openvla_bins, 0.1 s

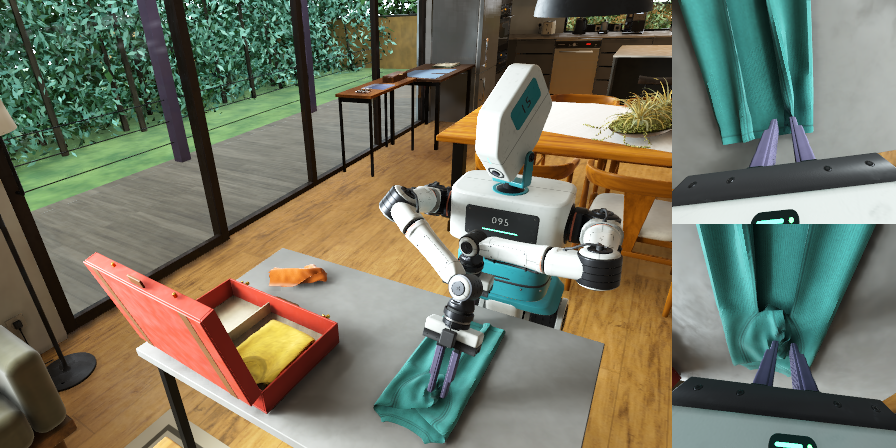R 246 397 1091, -21 97 15, 81 26 -52, 22. L 369 277 1329, 1 87 49, -83 -26 49, 22. Base. Camera 1672, -7 -89 -45

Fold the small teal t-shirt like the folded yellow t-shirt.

130 129 126 127 127 127 43 130 129 127 127 129 126 44 128 128 128
